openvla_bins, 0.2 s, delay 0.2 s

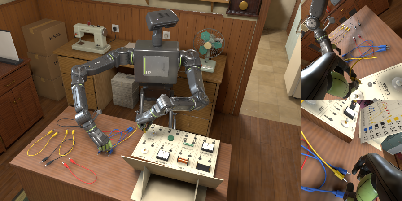R -257 270 1360, -1 81 59, 86 31 -41, 12, tips 18 28 106, 18 66 108, 7 44 74, -10 40 66, -21 39 59. L -35 155 1337, -1 81 58, 98 11 -14, 0, tips 17 -35 124, 18 -56 126, 6 -45 63, -10 -43 56, -22 -41 51. Base. Camera 1827, 1 -82 -58

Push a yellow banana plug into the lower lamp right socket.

118 144 120 128 135 134 33 128 128 128 128 128 128 128 128 128 128 128 128 128 128 128 128 128 128 128 128 128 0 128 128 128 128 128 128 128 128 128 128 128 128 128 128 128 128 128 128
